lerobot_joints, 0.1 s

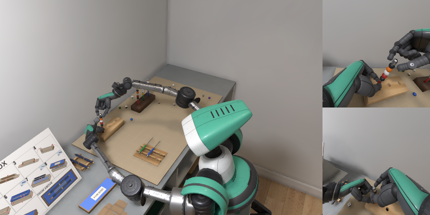R joints 127 32 -94 57 111 -55 37, 746 -113 170, 1 59 -81, 100 -1 1, 9, tips 15 30 124, 15 64 126, 6 43 73, -10 40 65, -22 39 59. L joints 100 8 -66 42 105 -44 29, 751 -100 76, -15 -84 -52, -98 18 0, 0, tips 15 -36 124, 16 -54 126, 7 -45 62, -10 -43 56, -22 -41 51. Torso joints 122. Base. Camera 10 905 1092, 29 -76 -58, -93 -36 1
{"right_j1.pos": 127.1, "right_j2.pos": 31.9, "right_j3.pos": -94.2, "right_j4.pos": 57.1, "right_j5.pos": 111.3, "right_j6.pos": -55.5, "right_j7.pos": 37.0, "right_grip.pos": 9, "right_thumb_x.pos": 15.3, "right_thumb_y.pos": 29.7, "right_thumb_z.pos": 124.1, "right_index_x.pos": 15.3, "right_index_y.pos": 64.2, "right_index_z.pos": 125.6, "right_middle_x.pos": 6.2, "right_middle_y.pos": 42.9, "right_middle_z.pos": 73.3, "right_ring_x.pos": -9.5, "right_ring_y.pos": 40.1, "right_ring_z.pos": 64.6, "right_little_x.pos": -21.6, "right_little_y.pos": 39.4, "right_little_z.pos": 59.0, "left_j1.pos": 100.2, "left_j2.pos": 7.6, "left_j3.pos": -65.5, "left_j4.pos": 42.0, "left_j5.pos": 105.0, "left_j6.pos": -44.1, "left_j7.pos": 28.7, "left_grip.pos": 0, "left_thumb_x.pos": 15.2, "left_thumb_y.pos": -36.1, "left_thumb_z.pos": 124.1, "left_index_x.pos": 16.2, "left_index_y.pos": -54.4, "left_index_z.pos": 125.7, "left_middle_x.pos": 6.8, "left_middle_y.pos": -45.1, "left_middle_z.pos": 62.1, "left_ring_x.pos": -9.8, "left_ring_y.pos": -42.9, "left_ring_z.pos": 55.7, "left_little_x.pos": -21.7, "left_little_y.pos": -41.4, "left_little_z.pos": 51.0, "t1.pos": 122.2, "forward.pos": 0.0, "left.pos": 0.0, "turn_left.pos": 0.0}

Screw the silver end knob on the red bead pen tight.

{"right_j1.pos": 127.1, "right_j2.pos": 31.9, "right_j3.pos": -94.2, "right_j4.pos": 57.1, "right_j5.pos": 111.2, "right_j6.pos": -55.4, "right_j7.pos": 37.1, "right_grip.pos": 7, "right_thumb_x.pos": 15.3, "right_thumb_y.pos": 31.7, "right_thumb_z.pos": 124.1, "right_index_x.pos": 15.3, "right_index_y.pos": 60.2, "right_index_z.pos": 125.7, "right_middle_x.pos": 6.0, "right_middle_y.pos": 43.2, "right_middle_z.pos": 73.4, "right_ring_x.pos": -9.5, "right_ring_y.pos": 40.1, "right_ring_z.pos": 65.6, "right_little_x.pos": -21.5, "right_little_y.pos": 39.5, "right_little_z.pos": 59.7, "left_j1.pos": 100.2, "left_j2.pos": 7.5, "left_j3.pos": -65.5, "left_j4.pos": 41.9, "left_j5.pos": 105.0, "left_j6.pos": -44.1, "left_j7.pos": 28.6, "left_grip.pos": 0, "left_thumb_x.pos": 16.3, "left_thumb_y.pos": -48.1, "left_thumb_z.pos": 120.1, "left_index_x.pos": 18.1, "left_index_y.pos": -42.4, "left_index_z.pos": 120.9, "left_middle_x.pos": 6.7, "left_middle_y.pos": -45.1, "left_middle_z.pos": 62.0, "left_ring_x.pos": -10.0, "left_ring_y.pos": -42.4, "left_ring_z.pos": 55.9, "left_little_x.pos": -21.3, "left_little_y.pos": -41.5, "left_little_z.pos": 51.1, "t1.pos": 122.1, "forward.pos": -0.1, "left.pos": 0.1, "turn_left.pos": 0.0}
